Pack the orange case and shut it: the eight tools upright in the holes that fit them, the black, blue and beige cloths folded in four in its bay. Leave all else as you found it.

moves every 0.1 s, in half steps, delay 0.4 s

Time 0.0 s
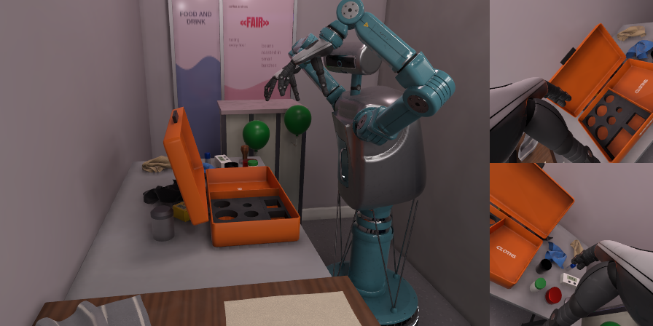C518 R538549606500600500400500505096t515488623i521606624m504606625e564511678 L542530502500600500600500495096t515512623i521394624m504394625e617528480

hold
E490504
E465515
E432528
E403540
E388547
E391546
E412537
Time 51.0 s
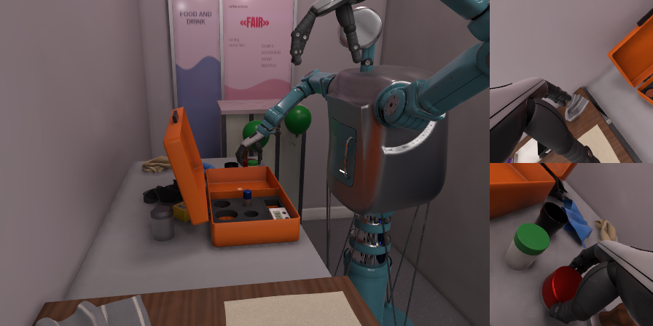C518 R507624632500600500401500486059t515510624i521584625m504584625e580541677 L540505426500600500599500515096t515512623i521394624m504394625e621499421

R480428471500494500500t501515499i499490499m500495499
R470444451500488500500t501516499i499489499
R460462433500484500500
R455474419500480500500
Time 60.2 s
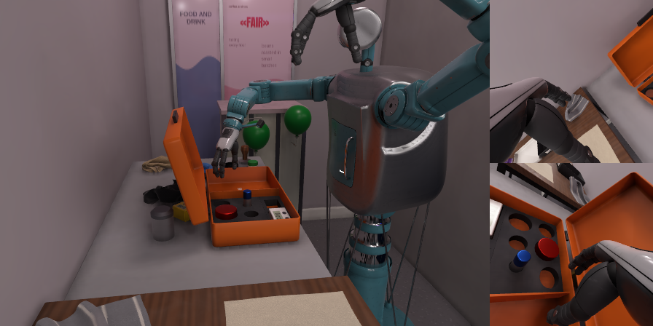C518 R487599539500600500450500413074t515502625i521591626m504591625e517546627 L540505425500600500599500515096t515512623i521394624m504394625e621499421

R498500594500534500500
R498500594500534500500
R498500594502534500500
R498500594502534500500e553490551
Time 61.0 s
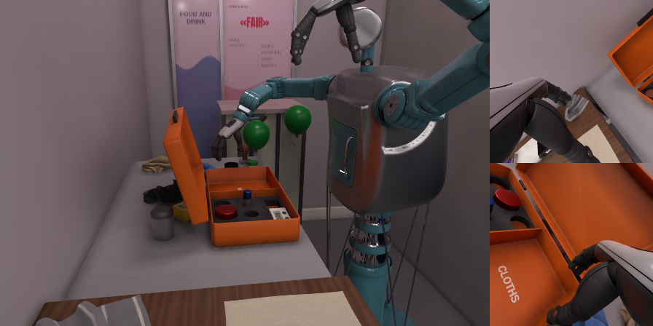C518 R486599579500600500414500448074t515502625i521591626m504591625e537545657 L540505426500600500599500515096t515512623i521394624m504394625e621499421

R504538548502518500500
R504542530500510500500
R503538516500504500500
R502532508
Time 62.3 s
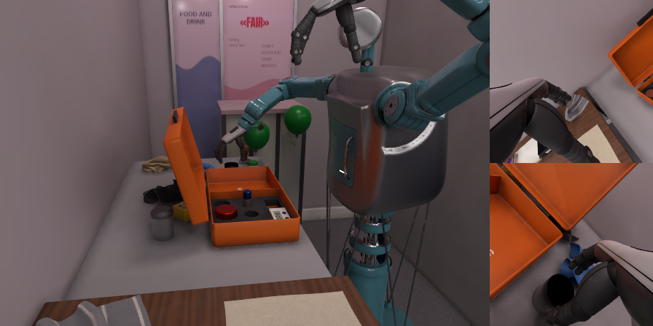C518 R487611604500600500403500477074t515502625i521591626m504591625e552546668 L540504426500600500599500515096t515512623i521394624m504394625e621499421

R500516498t500502500i500499500m500499500
Rt500497500i500501500m500501500
R500502500m500502500
hold
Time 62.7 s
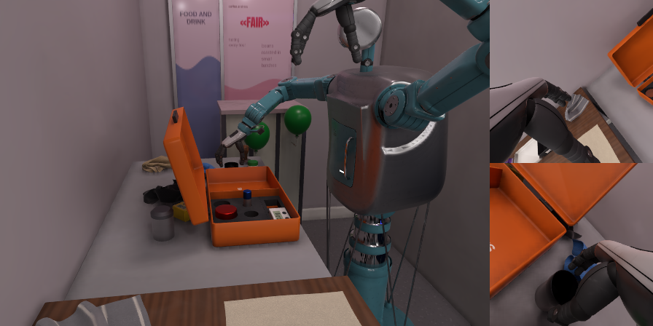C518 R487616604500600500403500477069t515505625i521589626m504590625e552548668 L540504426500600500599500515096t515512623i521394624m504394625e621499421

hold
Rt500501500i500498500m500497500
Rt500507500i500493500m500492500
Rt500510500i500489500m500489500
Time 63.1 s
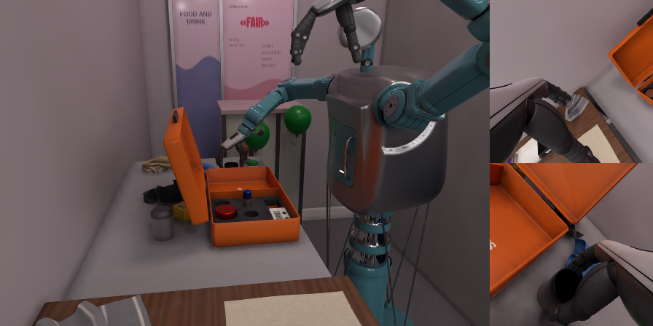C518 R487617604500600500403500477069t515505625i521589626m504589625e551549667 L540504426500600500599500515096t515512623i521394624m504394625e621499421

Rt500510500m500495500
Rt500503500m500495500
Ri500499500m500499500
Rt500506499i500495499m500497499
Rt501513498i499491499m500496499
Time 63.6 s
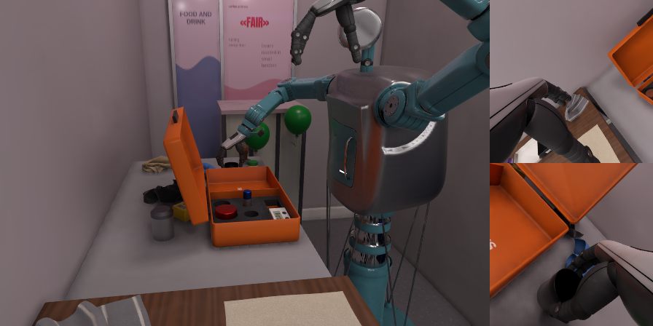C518 R487617604500600500403500477054t515511625i521581626m504581625e551549667 L540505426500600500599500515096t515512623i521394624m504394625e621499421

Rt501515498i499490499
Rt501517498i499489499m500493499
Ri500488498
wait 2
R500476500t501515498i500490499m501495499
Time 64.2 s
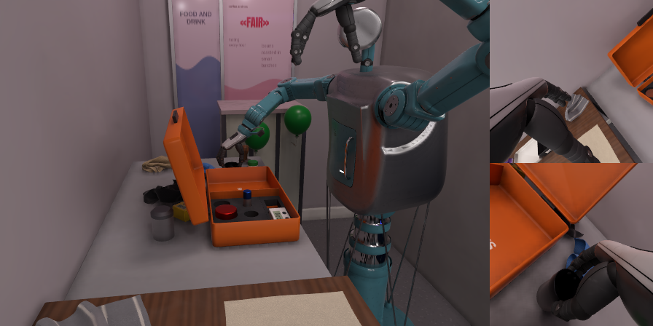C518 R487618604500600500403500477050t515513624i521579625m504579625e551549667 L540505426500600500599500515096t515512623i521394624m504394625e621499421

R500452500t500514498
R498430498i499491499
R498418498
R496418491t501513499
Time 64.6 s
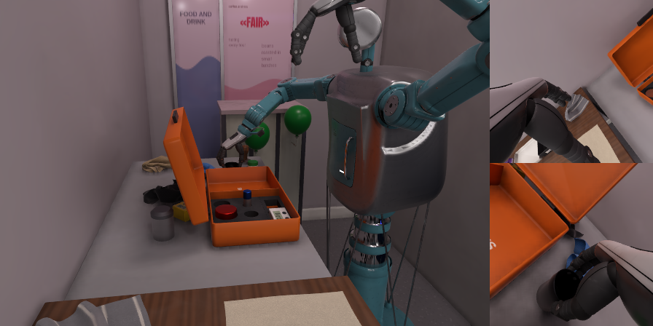C518 R487617604500600500403500477050t515513624i521578625m504578625e551549667 L540505426500600500599500515096t515512623i521394624m504394625e621499421

R498426480500496500500e489478494
R496448458500484500500e475482487
R496472440500472500500t501514499e463490479
R495490425500466500500
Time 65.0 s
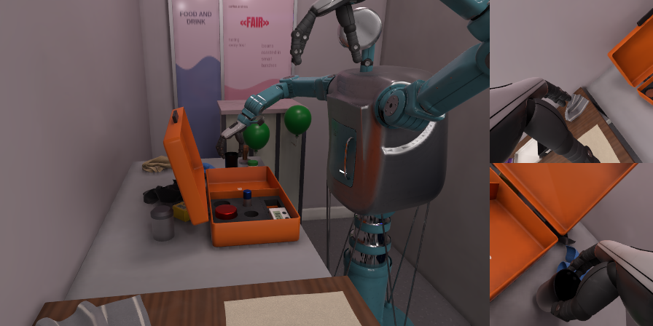C518 R487604604500600500403500477050t515513624i521578625m504578625e553545669 L540504426500600500599500515096t515512623i521394624m504394625e621499421

R494494420500466500500
R496496417500466500500
R498498417500466500500
R497500415500466500500
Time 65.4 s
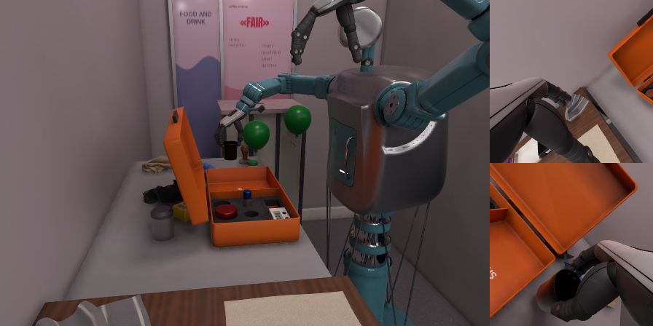C518 R486593595500600500406500466050t515512624i521578625m504578625e548541666 L540505426500600500599500515096t515512623i521394624m504394625e621499421

R495498415498466500500e451498447
R496498417498466500500e455496448
R496498417500466500500e456498444
R496498417500466500500e457500439
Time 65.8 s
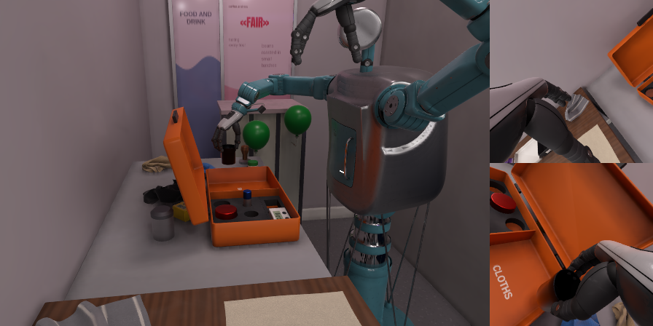C518 R485592578500600500418500443050t515512625i521578625m504578625e537542658 L540504426500600500599500515096t515512623i521394624m504394625e621499421

R495496415498466502500
R496498417498466502500
R498500417500466500500
R497506415500468500500
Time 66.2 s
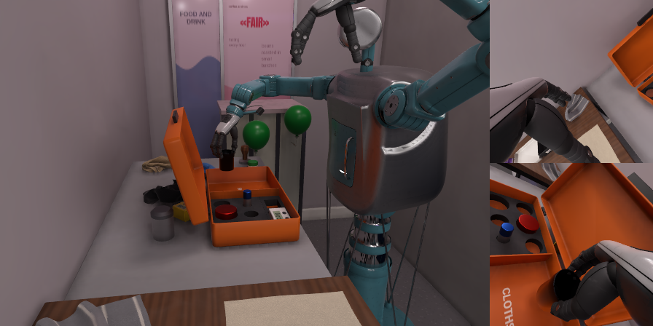C518 R484592560501600501435501424050t515512625i521578625m504578625e527542646 L540504426500600500599500515096t515512623i521394624m504394625e621499421

R497516415498470500500
R497526425498474500500
R498536439500480500500e488518439
R498544462500488500500e494518458
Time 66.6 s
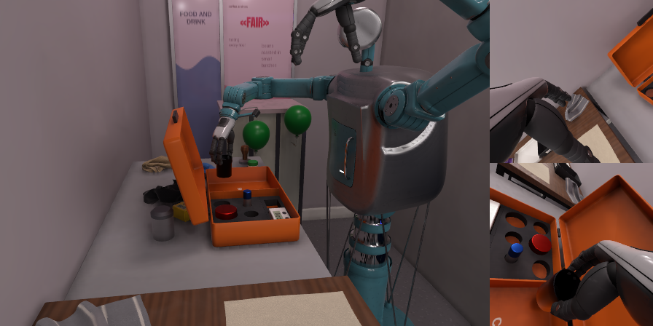C518 R483591542500600500456500410050t515512625i521578625m504578625e519543631 L540504426500600500599500515096t515512623i521394624m504394625e621499421

R498546480
R500544492
R499534496
R500518498
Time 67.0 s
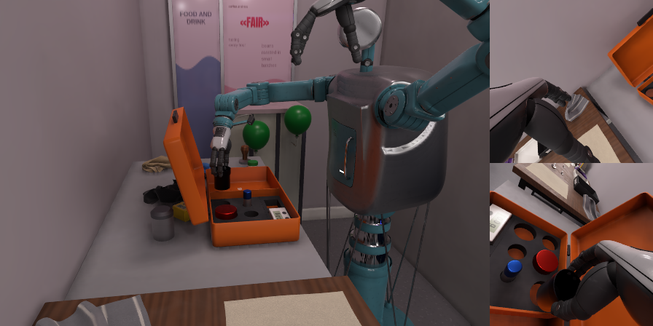C518 R483597526501600500474501403050t515512625i521578625m504578625e514547616 L540505425500600500599500515096t515512623i521394624m504394625e621499421

R500506500
Rt502514498m499496499
hold
R500500500
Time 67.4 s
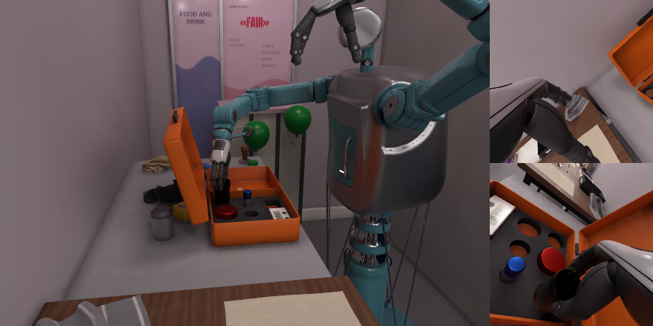C518 R483606523500600500476500403050t515512625i521578625m504578625e514551612 L540505426500600500599500515096t515512623i521394624m504394625e621499421

R500504498
R498508498
R498510498
R500510500
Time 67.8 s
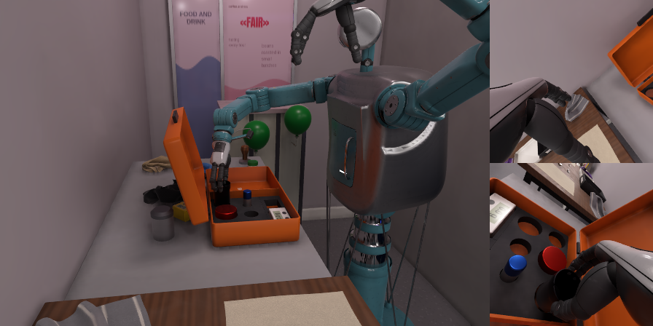C518 R483607523500600500476500403050t516513624i521578625m503578625e514552612 L540504426500600500599500515096t515512623i521394624m504394625e621499421

R500512500
R500512500
R500510500
R500510500
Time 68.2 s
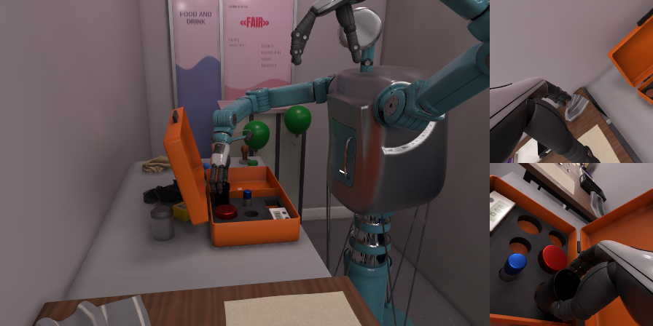C518 R482608523500600500476500403050t516513624i521578625m503577625e514553612 L540505426500600500599500515096t515512623i521394624m504394625e621499421

R500512500t500513499i500491499
R500512500
R500510500
R500510500
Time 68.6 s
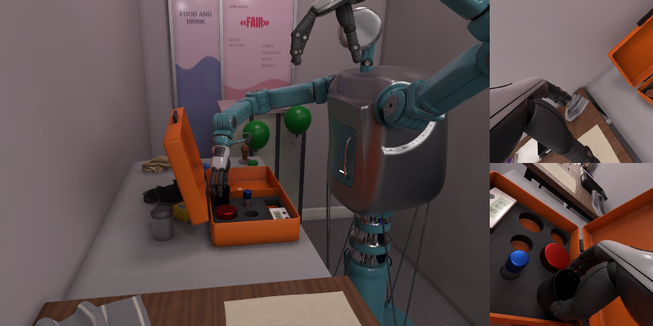C518 R482611522500600500476500403050t516513624i521578625m503577625e515554612 L540505426500600500599500515096t515512623i521394624m504394625e621499421

R500510500t500514499
R500510500
R500506500
R500500500
